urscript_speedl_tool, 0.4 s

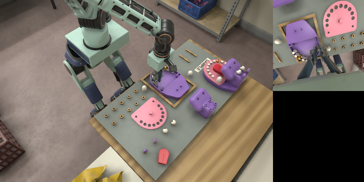R 98 769 546, -1 100 0, -71 -1 -71, 12. Base. Camera 865, 0 85 53, 100 0 0

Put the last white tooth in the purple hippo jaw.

speedl(in_tool([0.004, -0.018, 0.035, 0.00, -0.01, 0.00]), a=5)
rq_move(255)
set_base([0.000, 0.000, 0.000])
